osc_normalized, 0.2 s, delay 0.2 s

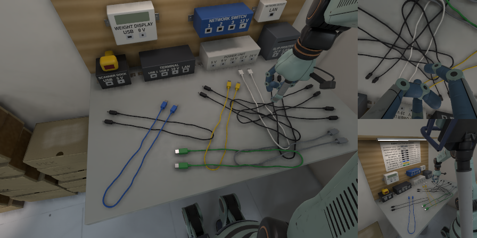R 341 -205 962, 3 -3 -100, 23 97 -2, 33, tips 0 28 100, 20 12 147, -20 12 147. Base. Head -15 56. Camera 55 192 1371, 54 -14 -83, -26 -97 0

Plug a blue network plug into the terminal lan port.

[0.060, 0.234, -0.044, -0.011, -0.080, -0.378, 0.53, 0.000, 0.000, 0.000, 0.000, 0.000, 0.000, 0.000, 0.000, 0.000, 0.000, 0.000, 0.000, 0.000, 0.000]
